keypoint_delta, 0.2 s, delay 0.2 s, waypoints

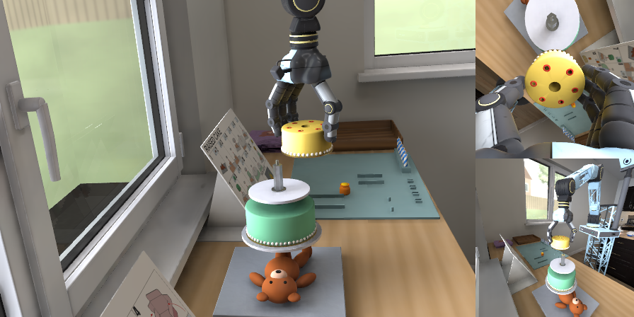R 128 296 1085, -2 100 0, -67 -1 74, 105, tips 0 -65 176, 30 57 178, 0 63 178, -30 57 179. Camera 1398, -3 31 95, 100 9 0

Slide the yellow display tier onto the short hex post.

R441464436507500529495501470t500515500i500493500m500486501r500495500
